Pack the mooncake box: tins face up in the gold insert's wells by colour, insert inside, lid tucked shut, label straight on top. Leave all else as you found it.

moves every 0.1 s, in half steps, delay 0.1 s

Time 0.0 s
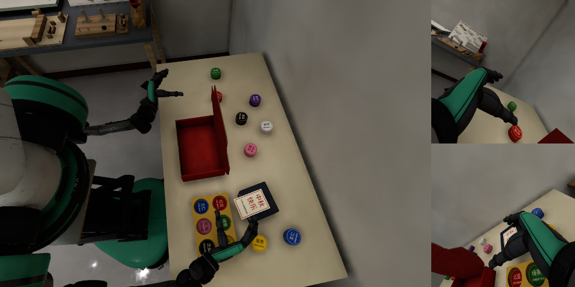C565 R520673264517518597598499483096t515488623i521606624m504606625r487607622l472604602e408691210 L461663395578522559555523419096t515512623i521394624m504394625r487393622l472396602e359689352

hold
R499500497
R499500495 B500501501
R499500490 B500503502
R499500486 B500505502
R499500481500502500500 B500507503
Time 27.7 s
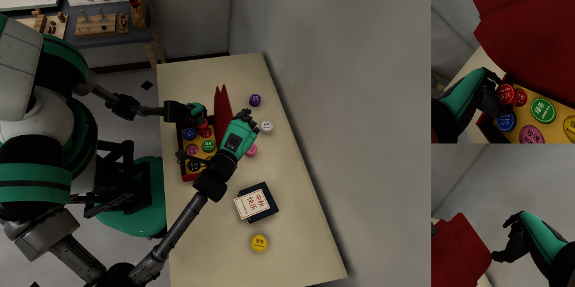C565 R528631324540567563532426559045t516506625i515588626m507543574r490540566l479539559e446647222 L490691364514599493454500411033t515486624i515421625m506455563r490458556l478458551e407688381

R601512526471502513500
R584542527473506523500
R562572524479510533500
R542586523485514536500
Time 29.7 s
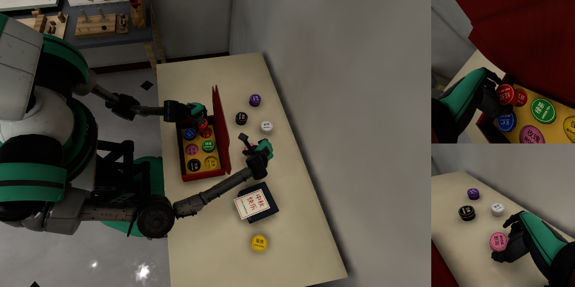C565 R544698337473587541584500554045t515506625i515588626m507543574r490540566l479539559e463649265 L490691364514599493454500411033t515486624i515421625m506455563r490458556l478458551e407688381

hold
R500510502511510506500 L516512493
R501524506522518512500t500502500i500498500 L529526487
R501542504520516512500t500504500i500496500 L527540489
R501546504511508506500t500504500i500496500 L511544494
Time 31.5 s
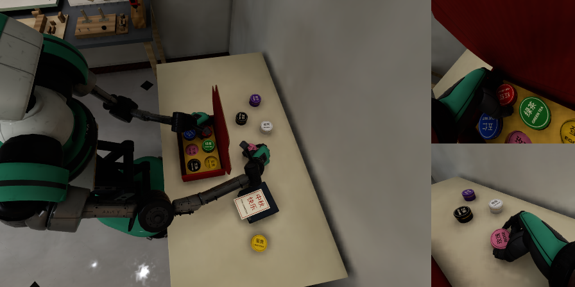C565 R544708339472580553589500546032t515513624i515578625m507543570r490540562l479540556e461654268 L494705362514599493454500411039t514490624i514417626m506455563r490458556l478459551e404689380

R500498500m500500497l500500498 L500494500i501500500m500500506r500501506l501501505
R500492500m500500497r500501497l500500498 L500466500m500500506
R500480500 L497438506r500501505l500500503
R500456500t501515498m500501498r500501498l500501498 L482432531497508504500m500500503r500500502l500500502e509494526
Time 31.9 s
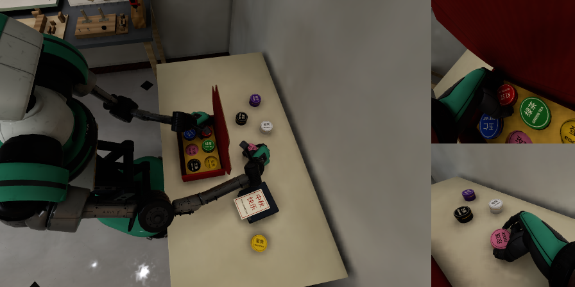C565 R544707339472580553589500546032t515513624i515578625m507543566r490540559l479540553e461654268 L494703362514599493454500411039t515490624i515416626m506456571r490459563l478460556e405689380

R497434493e506482458 L465446564493518507500t501503500i500496500r500500502e488502553
R491426462500498500500 L449468592490526510500t501504500m500500501l501500501e461508574
R486432428500496500500m500501498r500501499l500501499 L443486603488530510500l501500501e445508585
R483440401502494500500 L443496605488532510500t500502500e436502587
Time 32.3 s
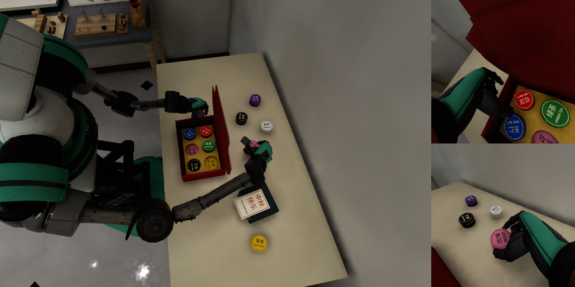C565 R544696336472580553589500547033t515513624i515578625m507544564r490541557l478541551e462652260 L488692373509599488446495416043t515493624i515413626m506456574r490460565l478460558e403689388

R480448394502492500500 L451500605486534509500l500501501e436494585
R477452389502492502500r499501499 L471504598484534509500e450490568
R474456391500492502500 L495508587482536507500
R466456393500490502500 L527510569482536500500
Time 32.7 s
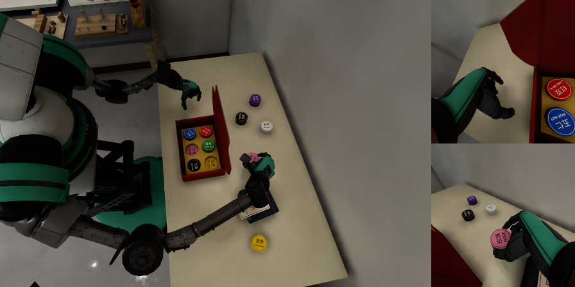C565 R540685316470580552587500550033t515513624i515578625m507545562r490542556l478542551e458650243 L478692394499597477428484432045t515495624i515413626m506456574r490460566l478461559e391688405

R454458401500490500500 L556512550482536497500
R436458412502488500500 L584516529483536493500
R419460425502488502500 L604518510483534491500
R403466444502488502500 L614518492484534489500
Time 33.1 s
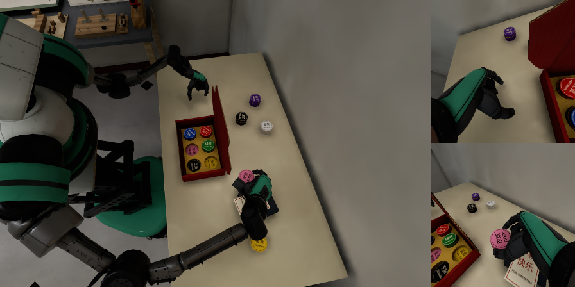C565 R530677296467580550583500555033t515513624i515578625m507545562r490543556l478542551e449647227 L488694404492594467413477456045t515495624i515413626m506456574r490460566l478461559e395685410

R393472465502488502500e428470421 L617514476485532485500
R388482490502488502500 L616510461487532481500
R389492515500488502500 L610508450487530481500
R399508548500488500500 L604504439488530479500
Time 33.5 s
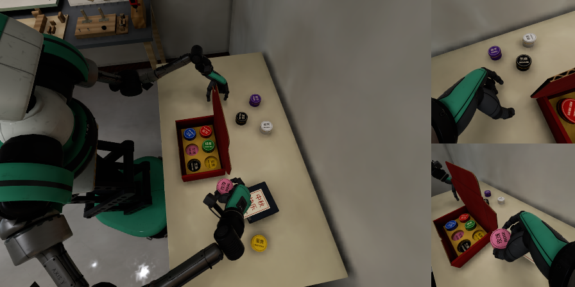C565 R510671289463580547579500561033t515513624i515578625m507545562r490543556l478542551e435642211 L511697401492591458404482480045t515495624i515413626m506456574r490460566l478461559e412678407

R414522573502488500500 L599500430490528478500
R435536591502488502500 L590498426492526478500e564448474
R450542598502490502500 L576498433493522482500e558446477
R464544603500490500500 L547498458496514487500
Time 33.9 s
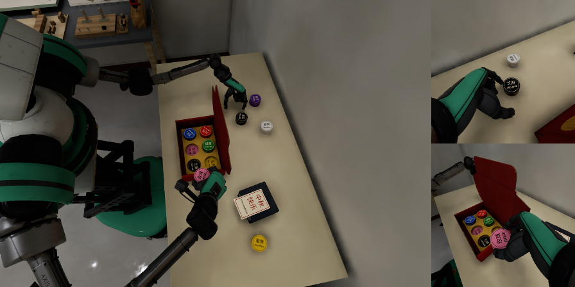C565 R492675301460580544574500567033t515513624i515578625m507545562r490543556l478542551e431642208 L531697388495588453400495501045t515495624i515413626m506456574r490460566l478461559e427668401

R471546604500492500500
R477546608500492500500 L501500494
R481546606500492500500
R487544599500494498500e540538565
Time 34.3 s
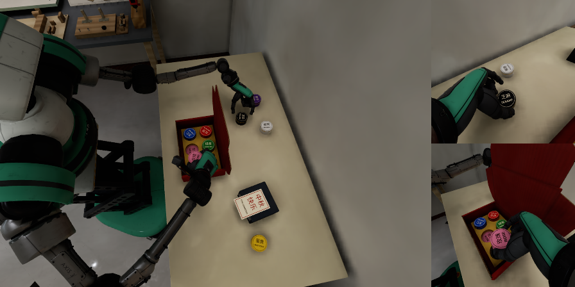C565 R486685322456580542570501572033t515513624i515578625m507545562r490543556l478542551e439652218 L537696382497587451400500508045t515495624i515413626m506456574r490460566l478461559e431664399

R491540586500496498500
R496524552
hold
hold
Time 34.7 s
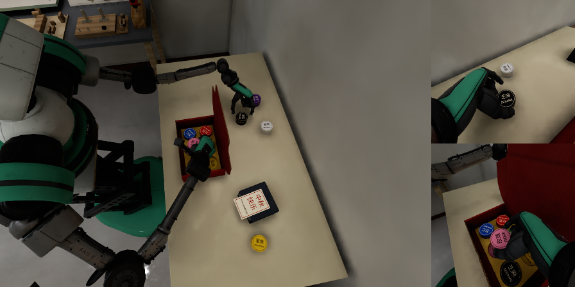C565 R484692340455580540567500575033t515513624i515578625m507545562r490543556l478542551e445659230 L537697382497587452400500508045t515495624i515413626m506456574r490460566l478461559e431664399

hold
hold
hold
R483510503 L498516500
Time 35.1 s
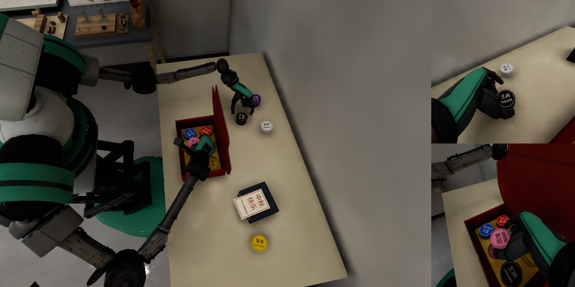C565 R484692339455580540567500574033t515513624i515578625m507545562r490543556l478542551e445659230 L537696382497587452400500508045t515495624i515413626m506456574r490460566l478461559e431664399

R471522504 L496532499t500498500i500502500
R473536503 L496542499t500496500i500504500
R490542500 L500536502t500496500i500504500
R498542500 L500526500t500496500i500504500
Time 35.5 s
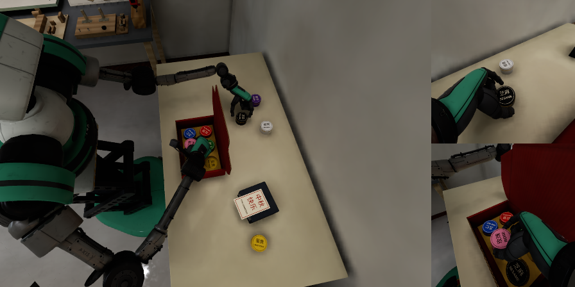C565 R480697340455580540567500574033t515513624i515578625m507545562r490543556l478542551e444660229 L536703382496587452400500508041t515492624i515415626m506456574r490460566l478461559e430665399

R500534500 L500516500t500496500i500499500
R500526500 Lt500496500i500499500
R498520500t500511499i501488498 L500502500t500496500
R500512500t500504500i500496500 Lt500497500
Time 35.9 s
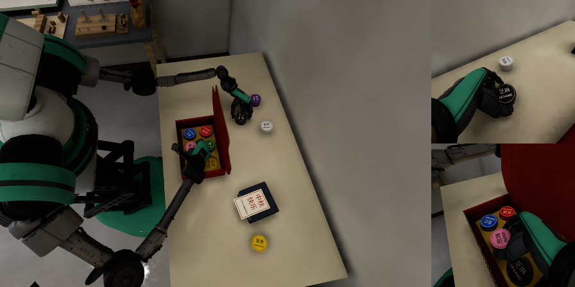C565 R480705340455580540567500574033t515513624i515578625m507545562r490543556l478542551e442663230 L536706382497587452400500508037t515488624i515416626m506456574r490460566l478461559e430666398

Rt500499500i500501500 L500500500t500497500
Rt500499500 Lt500497500
Rt500498500i500502500 Lt500497500
Rt500498500i500502500 Lt500496500
Rt500497500i500503500 Lt500499500i500502500
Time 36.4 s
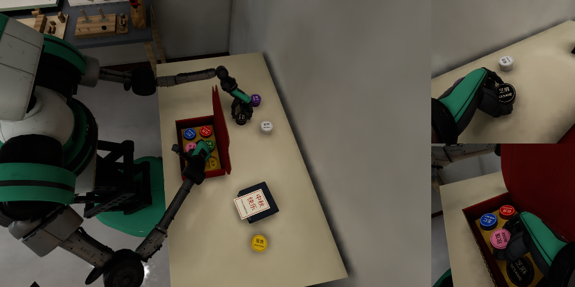C565 R480706340455580540567500574037t515511624i514580626m507545562r490543556l478542551e442663230 L536706382497587452400500508033t515484625i515415626m506456574r490460566l478461559e431666398

Rt500499500i500503500m500499502r500499502l500499501 Lt500494499i500508500m500500498r500500499l501500499
Rm500498507r500499504l500498504 Lt501489498i501514499m500500497r500500497l501499497
Rt501501500i501501500m500499508l501497504 Lt501487498i501514499m500500497
R500494500m500499507r500499506l501499505 L500496500t501485498i501515499m500500497r500500497l501500497
R500470500t500501500m500500505r500500504 L500490500m500500497r500500497l501500498
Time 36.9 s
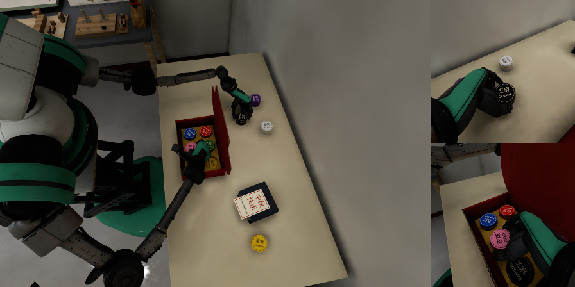C565 R480706340455580540567500574039t515509624i514583626m507543568r490541559l478540554e442663230 L536706382497587452400500508031t515483624i515418626m506456572r490460563l479460557e431666398

R501442496m500500504r500500503l500500503 L500480500m500500497l500500498
R509430473494510501500r500500502 L498458500i501515498m500500497r500500497l500500498
R516438448489520502500t500497500i500503500r500500502l500500502 L493438503
R525456425485530501500t500496500i500505500 L469432521500502500500m500500497r500499497l500499498e479508535
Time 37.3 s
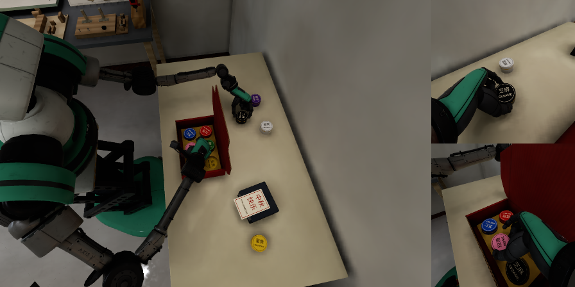C565 R480697338456580540569501573038t515510624i515583626m507543574r490541564l478539558e443660228 L536702382496587452400500508031t515483624i515418626m506456568r490460560l479460554e430665398

R527474416484534501500i500504500r500500501l501500501 L441440541e456522550
R529486412482536500500r500499501 L419454558500504502500m500500497r500499498l500499498e439528561
R529490414482534500500 L410464562e433528560
R533492413482534500500 L406472563498504502500
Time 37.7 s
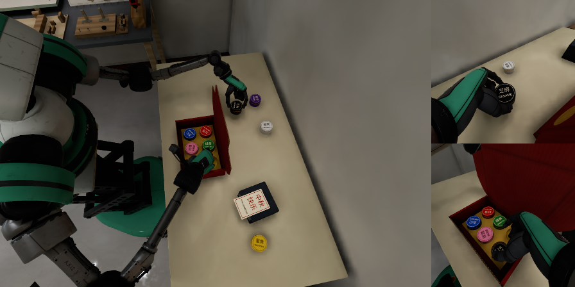C565 R486690322465585540583508555044t515506624i515588626m507543574r490541565l479539559e438651217 L527690389496588452400501509031t515483624i515418625m506456565r490459558l478459552e423669407

R538490412482536500500 L405472561498506502500m500499499r500499499l500499499
R542488412484536499500 L403472550
R544488411484536497500 L397472535500506500500
R548486412484536497500 L395474506500506500500r499499499
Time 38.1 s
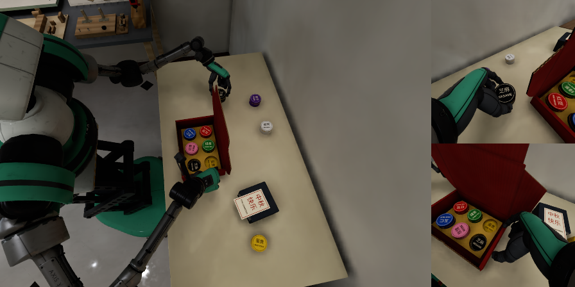C565 R494688304475589537594514531044t515506624i515588626m507543574r490540566l479539559e432643210 L508684401495588452401500511031t515483624i515418625m506456563r490458557l478458551e408674417

R552486412484536497500 L397478476500506502500
R558486413486536497500 L411486442498506502500
R564488415487536495500e497482493 L429492417
R565496417487538495500 L449498398500504502500
